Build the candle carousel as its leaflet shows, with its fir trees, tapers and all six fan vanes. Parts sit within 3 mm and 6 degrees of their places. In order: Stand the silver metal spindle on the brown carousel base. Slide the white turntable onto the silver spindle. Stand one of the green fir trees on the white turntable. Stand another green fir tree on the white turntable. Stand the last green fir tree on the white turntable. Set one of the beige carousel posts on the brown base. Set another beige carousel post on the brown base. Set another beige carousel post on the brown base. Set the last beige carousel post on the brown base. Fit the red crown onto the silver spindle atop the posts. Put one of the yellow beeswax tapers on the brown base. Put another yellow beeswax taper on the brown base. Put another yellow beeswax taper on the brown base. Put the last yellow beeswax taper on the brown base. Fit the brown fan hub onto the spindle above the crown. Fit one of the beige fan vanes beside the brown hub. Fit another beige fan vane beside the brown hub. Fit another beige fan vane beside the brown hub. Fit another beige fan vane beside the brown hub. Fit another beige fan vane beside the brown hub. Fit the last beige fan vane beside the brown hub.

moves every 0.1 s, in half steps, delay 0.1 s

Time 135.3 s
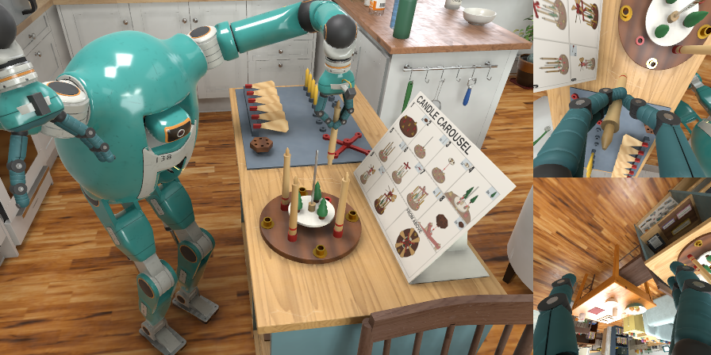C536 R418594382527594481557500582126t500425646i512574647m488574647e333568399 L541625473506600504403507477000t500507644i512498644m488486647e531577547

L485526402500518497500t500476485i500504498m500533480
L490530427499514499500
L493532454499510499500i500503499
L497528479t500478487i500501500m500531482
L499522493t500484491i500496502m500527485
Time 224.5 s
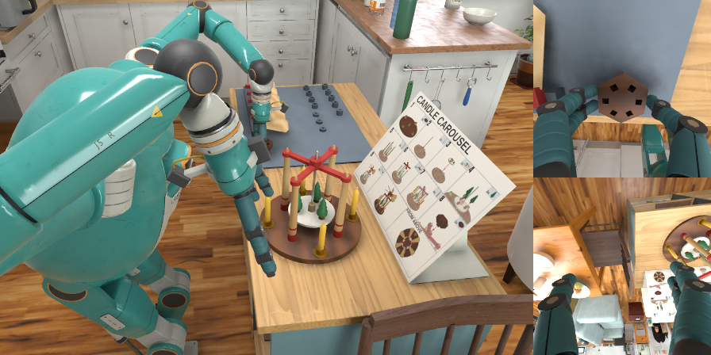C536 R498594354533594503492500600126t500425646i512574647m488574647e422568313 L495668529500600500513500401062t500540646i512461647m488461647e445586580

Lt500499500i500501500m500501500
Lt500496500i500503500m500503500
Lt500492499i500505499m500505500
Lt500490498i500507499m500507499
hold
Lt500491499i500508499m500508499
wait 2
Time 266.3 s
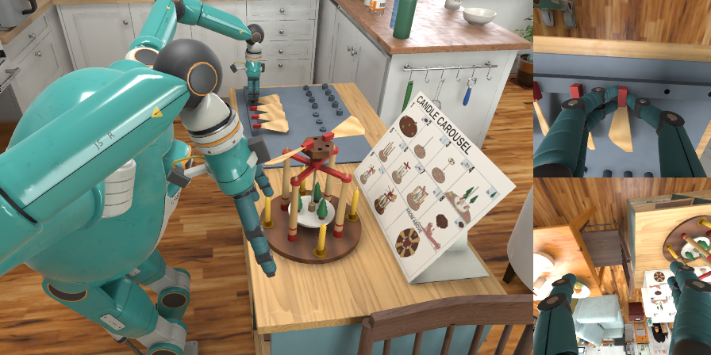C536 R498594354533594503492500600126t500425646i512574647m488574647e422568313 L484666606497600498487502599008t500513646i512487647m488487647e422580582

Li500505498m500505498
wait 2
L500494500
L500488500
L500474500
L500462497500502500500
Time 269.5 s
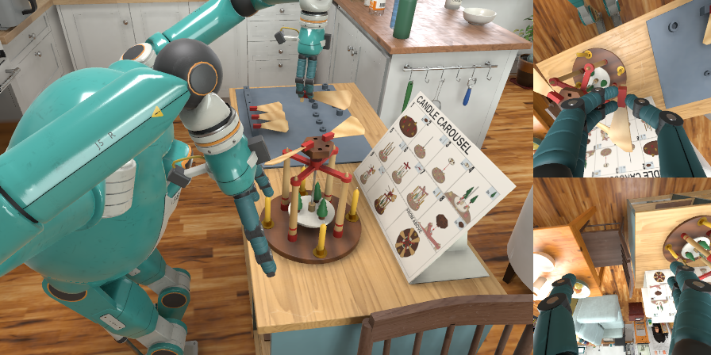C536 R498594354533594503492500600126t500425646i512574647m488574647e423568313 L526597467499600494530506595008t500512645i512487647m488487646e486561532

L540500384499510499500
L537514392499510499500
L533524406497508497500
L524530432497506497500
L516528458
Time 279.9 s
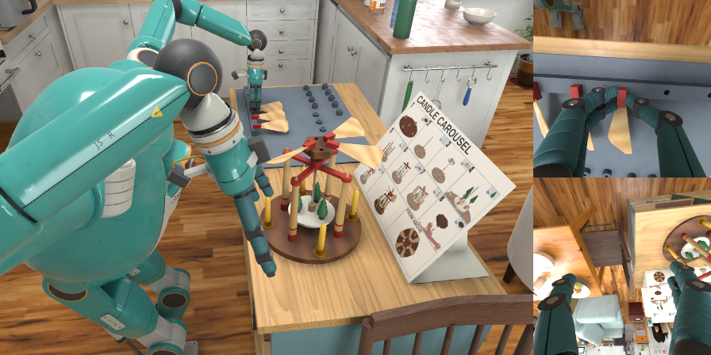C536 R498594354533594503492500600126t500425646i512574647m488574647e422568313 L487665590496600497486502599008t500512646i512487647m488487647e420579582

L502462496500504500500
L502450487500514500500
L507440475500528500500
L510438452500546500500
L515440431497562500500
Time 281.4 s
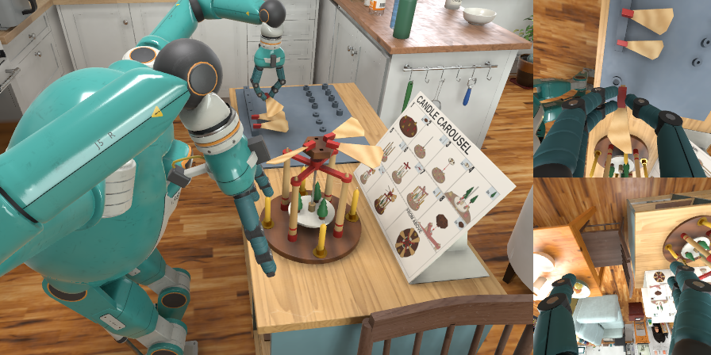C536 R498594354533594503492500600126t500425646i512574647m488574647e422568313 L500627530496600503599504513008t500512646i512487647m488487647e450578576

L528460386499576501500e600490443
L527462385497578503500e595484434
L527462385497578503500
L527460385497576500500e583476415
L527462385497576500500e569462409
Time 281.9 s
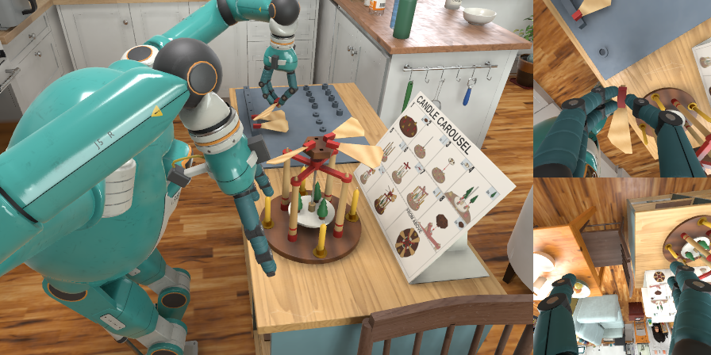C536 R498594354533594503492500600126t500425646i512574647m488574647e422568313 L508616499497600505582505443008t500512646i512487647m488487647e476574556

Re497500500 L527460385500578500500e555452403
L526462386500578500500e548456396
L526466386499578501500e538462397
L526466389497578500500e528464398
L524474396499576499500e519470403
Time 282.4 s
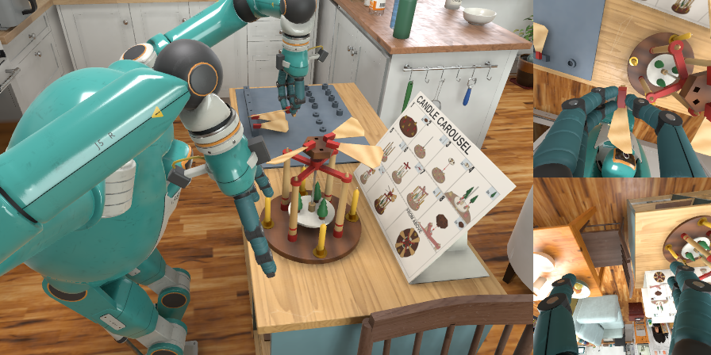C536 R498594354533594503492500600126t500425646i512574647m488574647e422568313 L515605468500600506523506403008t500512646i512487647m488487647e488562528

L522484409500572500500e516486414
L517492424500564500500
L512502448499548499500
L508510468499532499500
L503510486500516500500
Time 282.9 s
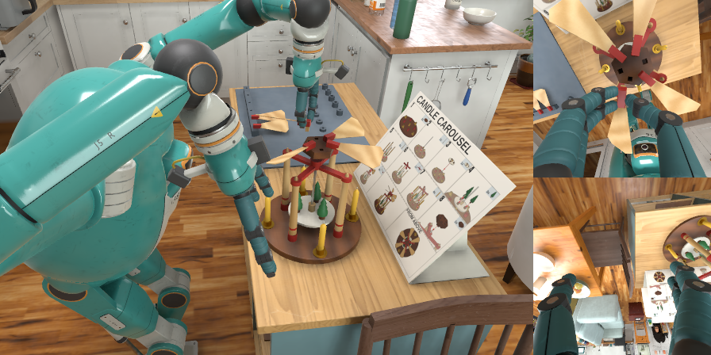C536 R498594354533594503492500600126t500425646i512574647m488574647e422568313 L520603447503600506465506406008t500512646i512487647m488487647e491562511

L502508496
L501506501499500499500
hold
hold
hold
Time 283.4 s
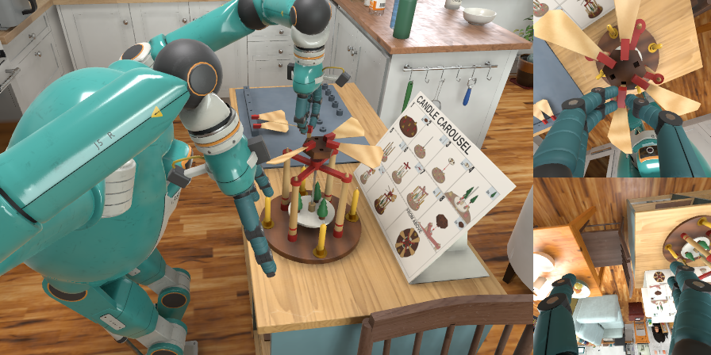C536 R498594354533594503492500600126t500425646i512574647m488574647e422568313 L520605446504600505463506407008t500512646i512487647m488487647e492562511

hold
L500500500501500501500
L501502499503498503500
L503504497504498504500
L504506496504496504500e498494486
L504508496504496504500e496492487
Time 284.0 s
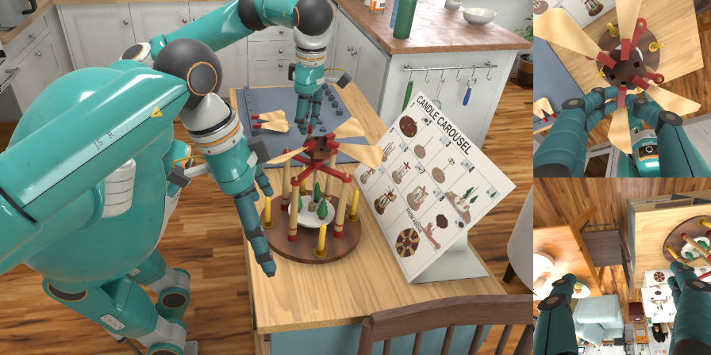C536 R498594354533594503492500600126t500425646i512574647m488574647e422568313 L521605446501600508465507407008t500512646i512487647m488487647e492562509

L501510499504498504500e498494489
L501510501e500498494
L501512501
L500510500
L499510501499500499500
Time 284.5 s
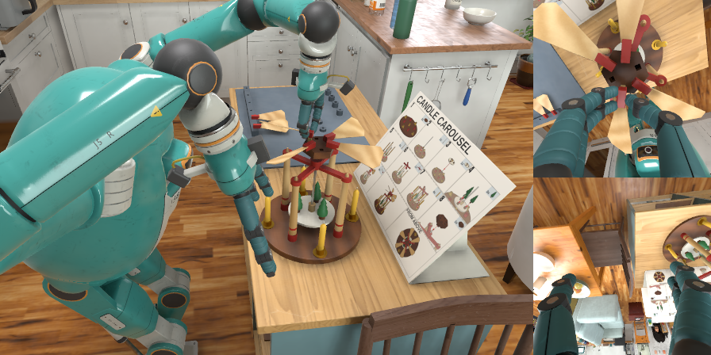C536 R498594354533594503492500600126t500425646i512574647m488574647e422568313 L521608446499600509465508407008t500512646i512487647m488487647e492562507

L496510501497502497500
L496510501497502494500
L496508501497502494500t500493498m500506498
L496506501496502496500
L499504501
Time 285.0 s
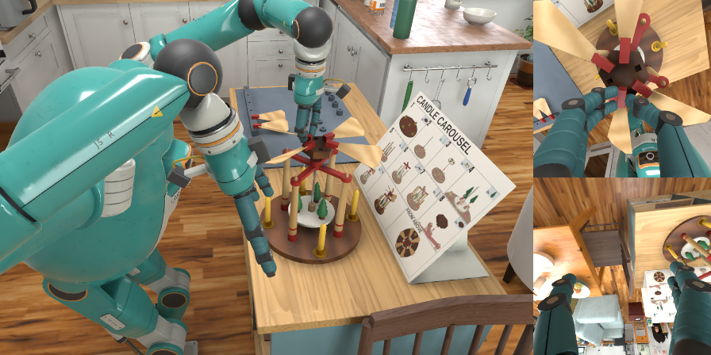C536 R498594354533594503492500600126t500425646i512574647m488574647e422568313 L520610446503600507464507407008t500512646i512487647m488487647e492562511

L499502501499500499500
hold
L500500500
hold
Lt500496499i500503499m500503499
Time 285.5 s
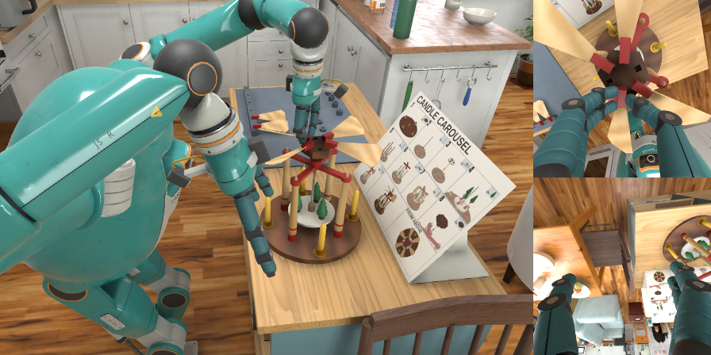C536 R498594354533594503492500600126t500425646i512574647m488574647e422568313 L520611446504600506464507407008t500512646i512487647m488487647e492562512

Lt500500499i500501500m500501500
Lt500501500i500498500m500498500
Lt500503500i500497500m500497500
Lt500503500i500496500m500496500
Lm500498500
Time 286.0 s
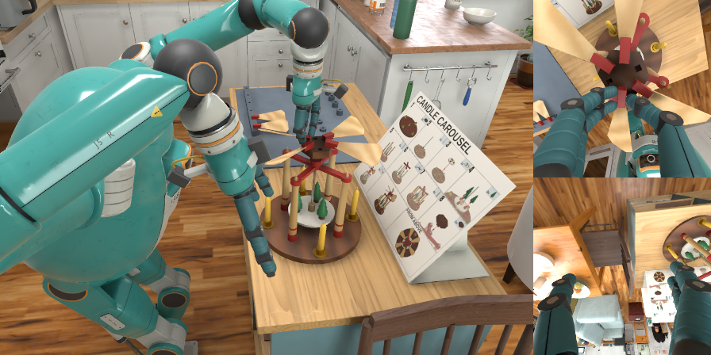C536 R498594354533594503492500600126t500425646i512574647m488574647e422568313 L520611446504600506464507407013t500515646i512485647m488485647e492562512

Li500500499m500501500
Lt500500499
hold
Li500501500
hold
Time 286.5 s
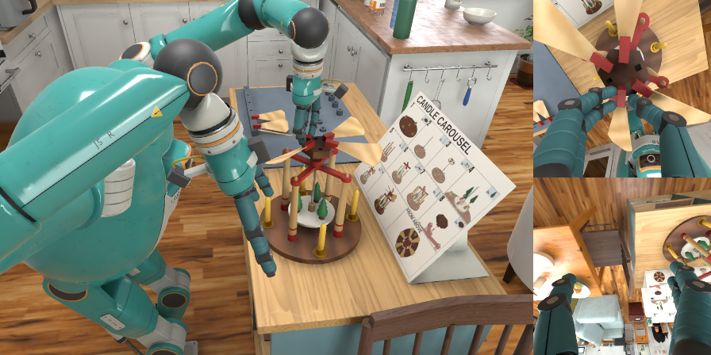C536 R498594354533594503492500600126t500425646i512574647m488574647e422568313 L520611446504600506464507407014t500516646i512485646m488485647e492562512

hold
L500494500
L500486500
L498476507501492499500
L496470520501480499500t500504500i500496500m500496500
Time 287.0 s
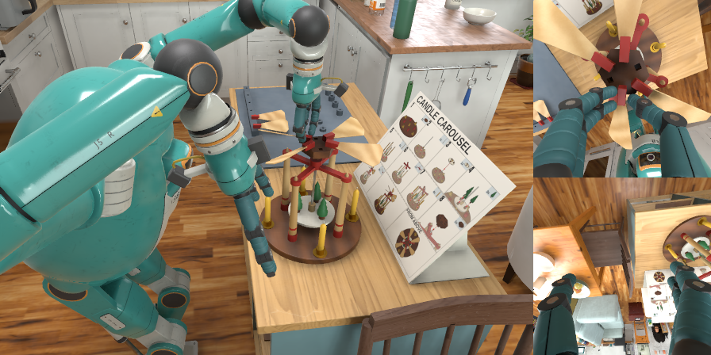C536 R498594354533594503492500600126t500425646i512574647m488574647e422568313 L520609446504600506465507407014t500516645i512485646m488485647e491561512

L493470539500462500500t500505500i500495500m500495500
L489478559499448499500e480478549
L484494577499436499500e473482571
L481510588499428499500e470490582
L479520595499424499500
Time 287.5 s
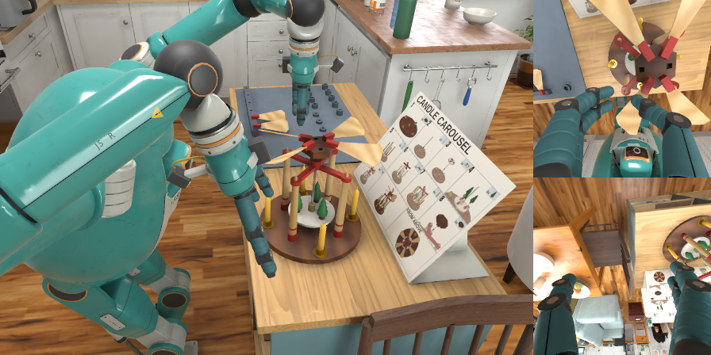C536 R498594354533594503492500600126t500425646i512574647m488574647e422568313 L517604464502600507516506402024t500521646i512480646m488480647e485557527

L479530598501422499500
L476536598501424499500
L476540598501424499500
L476542598501424499500
L476542598501424499500e442510573
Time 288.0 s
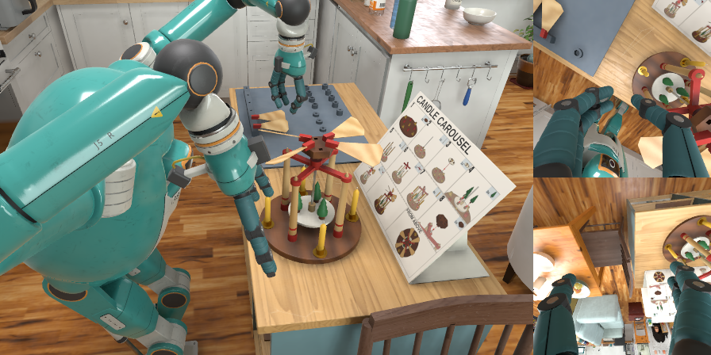C536 R498594354533594503492500600126t500425646i512574647m488574647e422568313 L511613488499600507573506431024t500521646i512480646m488480647e473560550

L476542598501424499500
L476542598501424499500
L476544598503424500500
L478544597504424499500
L478544597504424499500
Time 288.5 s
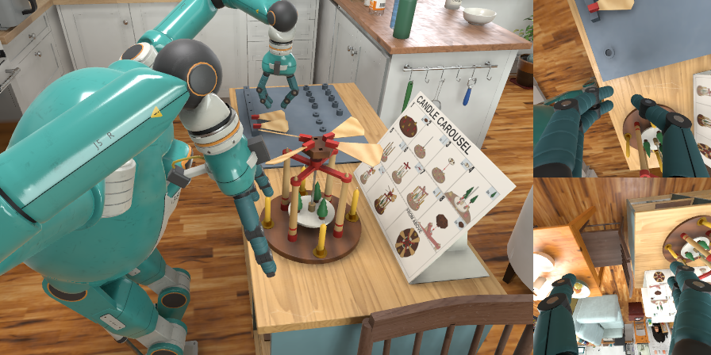C536 R498594354533594503492500600126t500425646i512574647m488574647e422568313 L504626517495600506600504504024t500521646i512480646m488480647e456566568

L475544597503424500500
L475542597503424500500
L478544597503424500500
L479544595503424500500
L478544594504426502500
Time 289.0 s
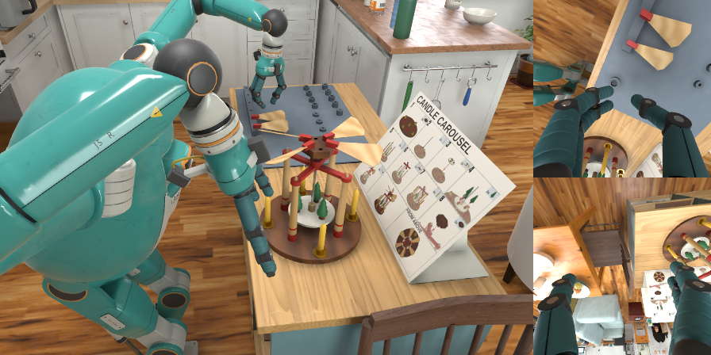C536 R498594354533594503492500600126t500425646i512574647m488574647e422568313 L498637541492600503577504563024t500521646i512480646m488480647e438574579

L478544594504426502500
L478546591504424502500
L480548584503426500500
L481548577503430500500
L486546562503440503500
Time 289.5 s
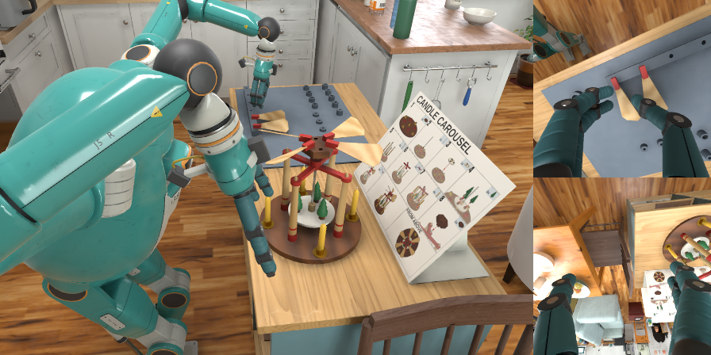C536 R498594354533594503492500600126t500425646i512574647m488574647e422568313 L492650565490599499517503598024t500521646i512480646m488480647e426578582

L491542544501454501500
L495532524500472500500
L497518511501486499500
L498508504
hold
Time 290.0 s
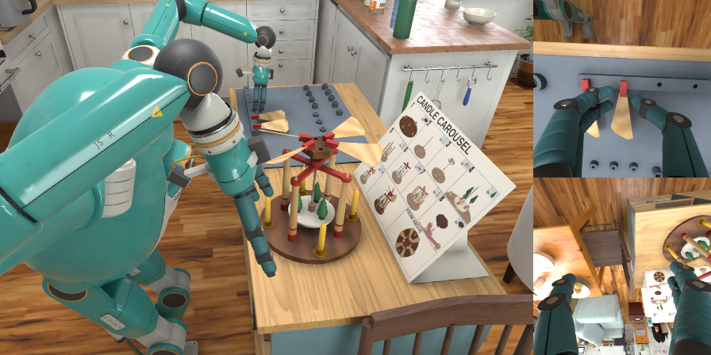C536 R498594354533594503492500600126t500425646i512574647m488574647e422568313 L490658574490599497486502599024t500521646i512480646m488480647e425579582

hold
hold
hold
L500504497
L500510497499500501500
L499518499
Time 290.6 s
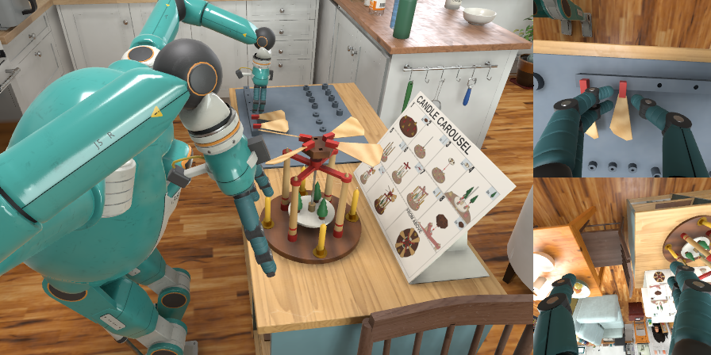C536 R498594354533594503492500600126t500425646i512574647m488574647e422568313 L490660574489599497487502599024t500521646i512480646m488480647e425579582

L500522500
L500524500
L499524501501500501500
L500518500
L501512499
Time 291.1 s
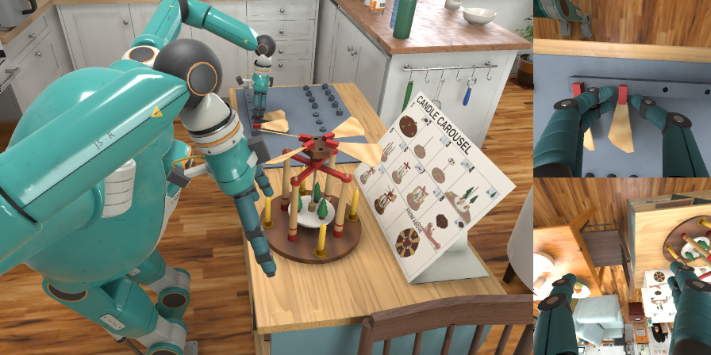C536 R498594354533594503492500600126t500425646i512574647m488574647e422568313 L490666574489599497487502599024t500521646i512480646m488480647e428580582

hold
hold
Lt500496500i500504500m500505500
Lt500495500m500506500
Lt500495500i500505500m500506499
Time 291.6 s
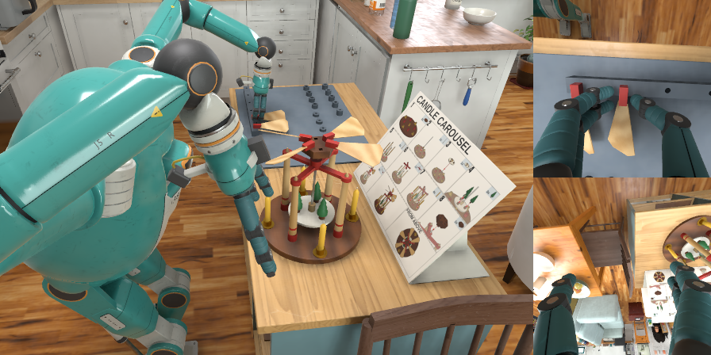C536 R498594354533594503492500600126t500425646i512574647m488574647e422568313 L490666573489599497487502599018t500518646i512483646m488484647e428580582

Lt500495500i500505500m500506499
Lt500495500i500505500m500506500
Lt500495500i500505500
Lt500500499i500505500m500499500
Lt500497499i500501500m500503499
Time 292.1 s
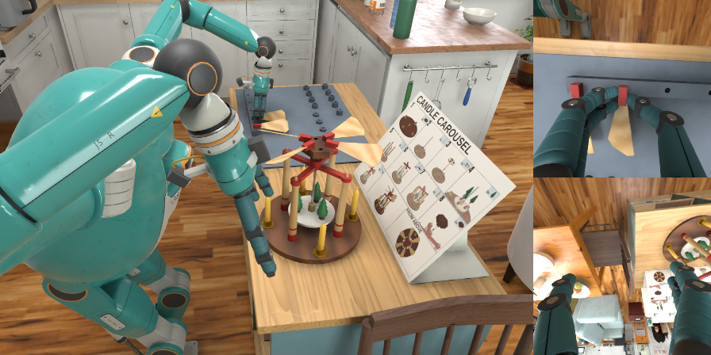C536 R498594354533594503492500600126t500425646i512574647m488574647e422568313 L490666573489599497487502599009t500514646i512488647m488488647e428580582

Lt500493497i500503498m500505497
Lt500491497i500504498m500507498
Lm500506498
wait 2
L500494500t500493497
L500486500
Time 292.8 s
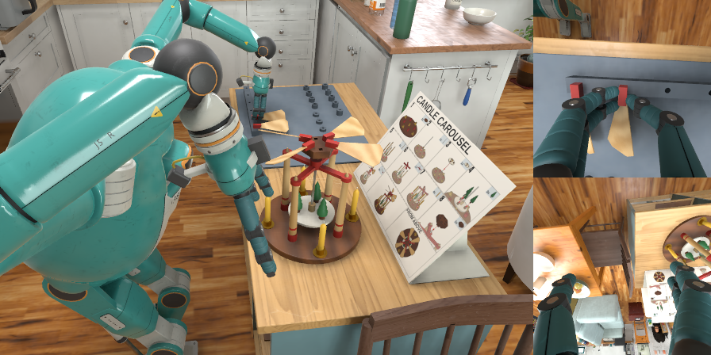C536 R498594354533594503492500600126t500425646i512574647m488574647e422568313 L490666574489599497487502599008t500513646i512488647m488489647e428580582

L499474499
L500462497500502500500
L503448486500506500500
L510436469500514500500
L516430447500522500500
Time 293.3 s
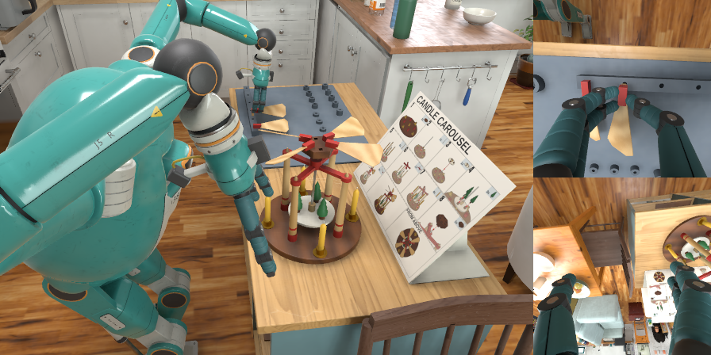C536 R498594354533594503492500600126t500425646i512574647m488574647e422568313 L490656571489599497490502599008t500513645i512488647m488489647e425578582

L523426424499530499500
L526426408497534500500
L529430399499536501500
L531436395500534500500e567474479
L533438391500534500500
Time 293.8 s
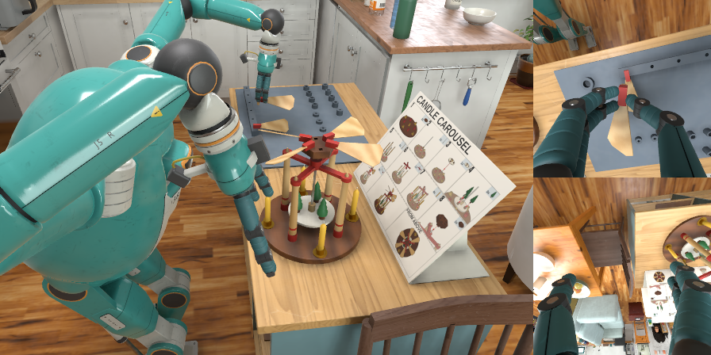C536 R498594354533594503492500600126t500425646i512574647m488574647e422568313 L497636549489599500519502598008t500513645i512488647m488489647e438574579

L531438389499534501500
L531442389497534500500
L533442391497534500500
L531442389497534500500
L533444388497532500500e578466431
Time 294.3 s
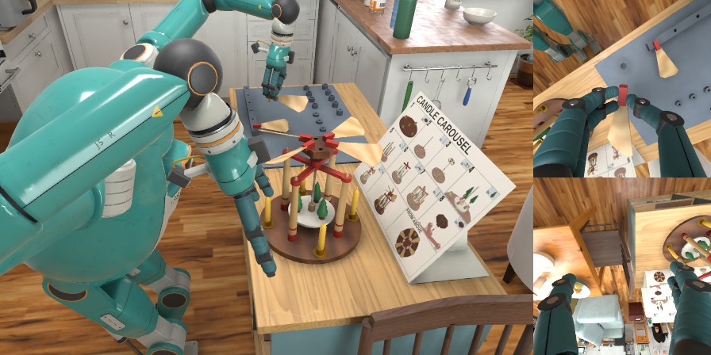C536 R498594354533594503492500600126t500425646i512574647m488574647e422568313 L506620519490599503550503587008t500513645i512488647m488489647e460566566

L533444388499532499500e571462423
L533446388499534499500e568466415
L531448387497534500500e564470408
L533454385499534501500
L534456384499534499500
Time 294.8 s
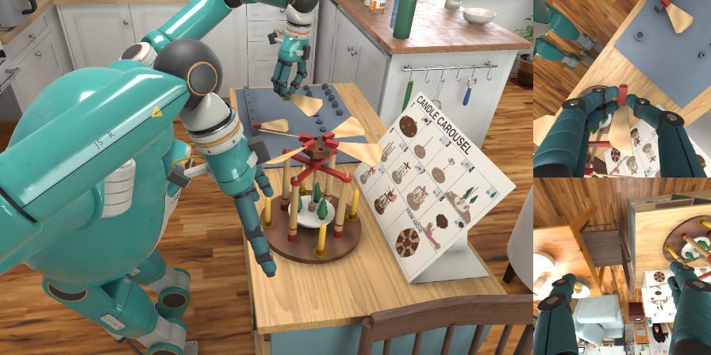C536 R498594354533594503492500600126t500425646i512574647m488574647e422568313 L514605488491599505574504567008t500513645i512488647m488489647e478557542

L533466382499534499500
L533472380499534499500
L533484377497536500500t500494498i500505498
L533496380497538500500
L528512389499538499500
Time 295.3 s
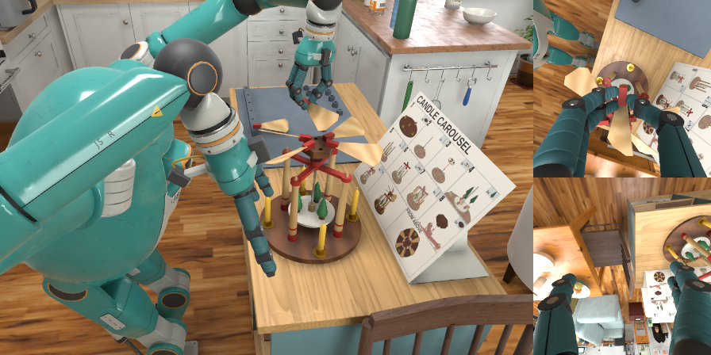C536 R498594354533594503492500600126t500425646i512574647m488574647e422568313 L525597452492599506593505535008t500513646i512488646m488489647e489557509

L525522403499534499500
L518528429499526499500
L513528455499518499500
L506520480
L502510496499502499500
